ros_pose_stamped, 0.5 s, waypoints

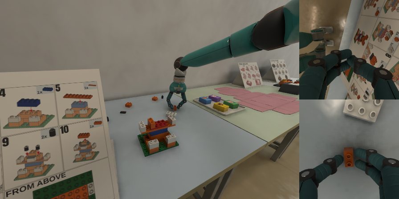R 504 -506 24, 2 2 -100, 75 66 3, 19, tips 0 -19 145, 12 18 146, -12 18 146. L 360 152 217, -1 0 -100, 100 -4 -1, 0, tips 0 5 145, 12 -3 146, -12 -4 146. Base. Head -38 23. Camera 181 -57 291, 72 -57 -39, -62 -78 0
right_pose: {position: {x: 0.5036, y: -0.5059, z: 0.0240}, orientation: {x: 0.412, y: 0.911, z: 0.014, w: 0.005}}
right_gripper: {position: 0.0192}
right_thumb: {thumb_x: 0.0000, thumb_y: -0.0187, thumb_z: 0.1453}
right_index: {index_x: 0.0115, index_y: 0.0176, index_z: 0.1464}
right_middle: {middle_x: -0.0115, middle_y: 0.0176, middle_z: 0.1464}
left_pose: {position: {x: 0.3596, y: 0.1523, z: 0.2170}, orientation: {x: -0.721, y: -0.693, z: 0.003, w: 0.003}}
left_gripper: {position: 0.0000}
left_thumb: {thumb_x: 0.0000, thumb_y: 0.0045, thumb_z: 0.1446}
left_index: {index_x: 0.0115, index_y: -0.0035, index_z: 0.1462}
left_middle: {middle_x: -0.0115, middle_y: -0.0037, middle_z: 0.1458}
base: {forward: 0.0000, left: 0.0000, turn_left: 0.000}
head: {pan: -0.669, tilt: 0.399}

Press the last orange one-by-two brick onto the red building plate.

right_pose: {position: {x: 0.5035, y: -0.5059, z: 0.0241}, orientation: {x: 0.412, y: 0.911, z: 0.014, w: 0.005}}
right_gripper: {position: 0.0000}
right_thumb: {thumb_x: 0.0000, thumb_y: 0.0025, thumb_z: 0.1369}
right_index: {index_x: 0.0115, index_y: 0.0002, index_z: 0.1410}
right_middle: {middle_x: -0.0115, middle_y: 0.0002, middle_z: 0.1410}
left_pose: {position: {x: 0.3594, y: 0.1520, z: 0.2171}, orientation: {x: -0.721, y: -0.693, z: 0.003, w: 0.003}}
left_gripper: {position: 0.0003}
left_thumb: {thumb_x: 0.0000, thumb_y: 0.0036, thumb_z: 0.1437}
left_index: {index_x: 0.0115, index_y: -0.0016, index_z: 0.1456}
left_middle: {middle_x: -0.0115, middle_y: -0.0030, middle_z: 0.1460}
